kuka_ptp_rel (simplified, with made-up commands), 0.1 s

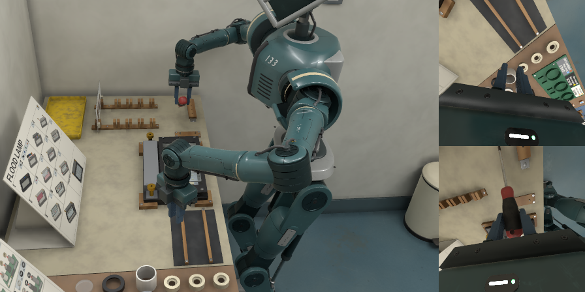R joints 15 68 -26 125 66 -91 133, 342 -317 142, 4 4 -100, -100 1 -4, 33. L joints 107 69 -123 113 -91 72 -100, 399 333 179, 0 -1 -100, -61 80 -1, 20. Torso joints 458. Base. Camera 461 1297 1124, -14 -80 -59, -99 12 7

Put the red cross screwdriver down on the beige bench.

R: PTP_REL {A1 2.06, A2 -2.73, A3 -4.96, A4 -2.80, A5 -8.55, A6 -3.77, A7 -0.90}
R: GRIP(20.4)
